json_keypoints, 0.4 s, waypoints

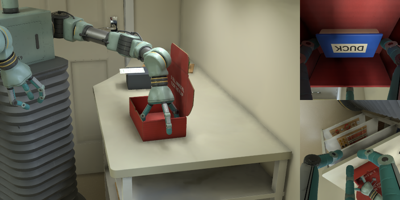R 428 -217 169, -1 43 -90, -3 90 43, 35, tips 0 -26 146, 22 13 146, -22 12 146. L 712 108 33, 27 -20 -94, 14 98 -17, 131, tips 0 74 146, 64 -37 146, -63 -37 147. Base. Camera 1481 -909 641, -59 72 -37, 78 63 0
{"right": {"points": [429.7, -268.5, 277.4, 429.3, -242.1, 157.2, 427.6, -192.6, 180.6], "thumb": [0.0, -25.6, 146.4], "index": [22.2, 12.7, 146.4], "middle": [-21.6, 12.4, 146.3]}, "left": {"points": [679.3, 131.9, 145.8, 722.9, 181.3, 20.2, 701.2, 33.7, 45.8], "thumb": [0.0, 74.2, 146.3], "index": [63.6, -37.0, 146.4], "middle": [-63.5, -36.8, 146.6]}, "base": [0.0, 0.0, 0.000]}

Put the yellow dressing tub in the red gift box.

{"right": {"points": [429.7, -268.4, 277.5, 429.3, -242.2, 157.3, 427.7, -192.7, 180.5], "thumb": [0.0, -25.7, 146.1], "index": [22.2, 12.3, 146.6], "middle": [-22.0, 12.5, 146.4]}, "left": {"points": [664.8, 132.9, 222.0, 708.4, 182.0, 96.4, 686.7, 34.9, 122.0], "thumb": [0.0, 73.7, 146.3], "index": [63.5, -36.8, 146.4], "middle": [-63.9, -36.7, 147.3]}}
